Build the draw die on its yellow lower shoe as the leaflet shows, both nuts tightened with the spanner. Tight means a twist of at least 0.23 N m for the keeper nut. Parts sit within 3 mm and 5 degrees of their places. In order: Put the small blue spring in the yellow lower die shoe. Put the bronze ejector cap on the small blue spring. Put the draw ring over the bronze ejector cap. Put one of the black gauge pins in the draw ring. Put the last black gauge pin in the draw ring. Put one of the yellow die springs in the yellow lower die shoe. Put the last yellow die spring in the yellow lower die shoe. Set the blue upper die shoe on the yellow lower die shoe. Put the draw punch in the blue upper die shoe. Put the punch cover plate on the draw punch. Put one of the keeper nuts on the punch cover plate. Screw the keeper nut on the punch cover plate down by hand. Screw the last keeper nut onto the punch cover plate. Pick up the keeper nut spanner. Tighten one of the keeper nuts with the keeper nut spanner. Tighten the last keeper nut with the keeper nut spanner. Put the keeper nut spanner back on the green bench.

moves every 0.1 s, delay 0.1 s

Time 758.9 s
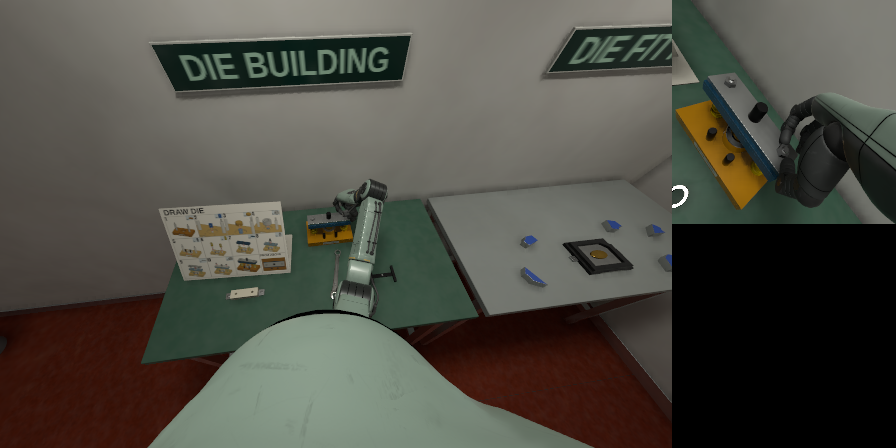C552 R512685404500600499448501586004t511539627i534571629m508553586r487549578e514650300 E494552

Rt500506500i500494500
Rt504507499i496493499
Rt505506499i495493499
Rt505503499i496495498
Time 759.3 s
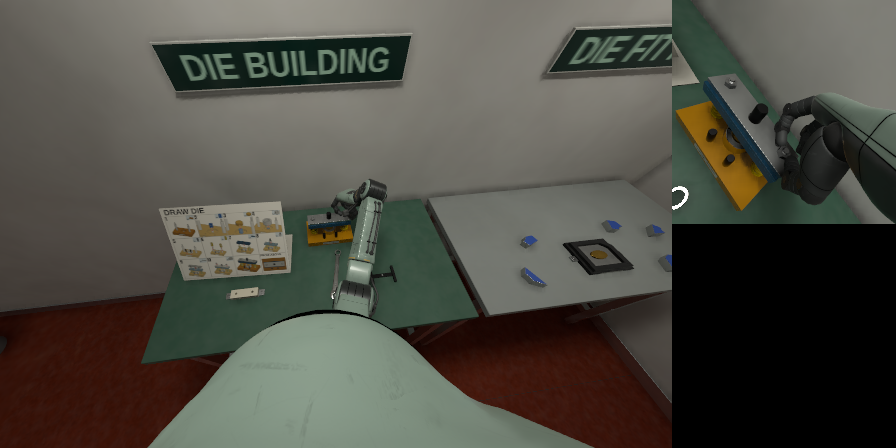C552 R512685404500600499448501586000t511544627i535567630m508553586r487549578e514650300 E494552

Rt506503499i496496498
Rt507502499i496496498
R501502499t508502498i495497497
Rt508502498i494496497
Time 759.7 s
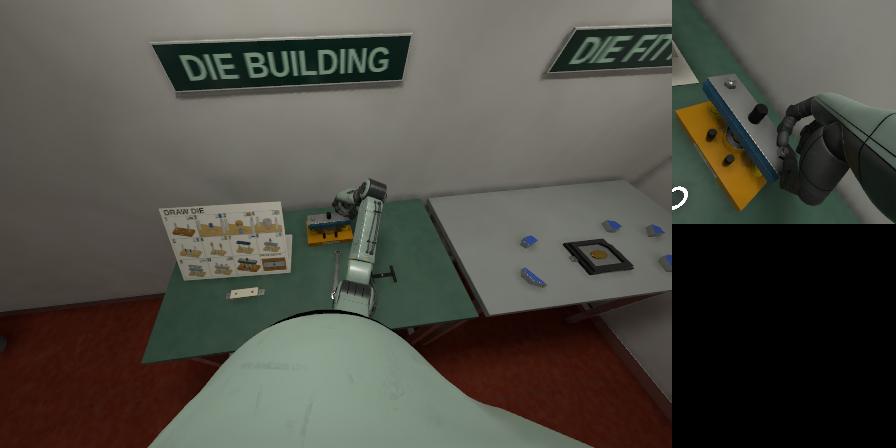C552 R512685404500600499448501586000t513542628i532569631m508553586r487549578e514650300 E494552

Rt509503498i495496498
Rt508504498i496495498
hold
Rt505505498
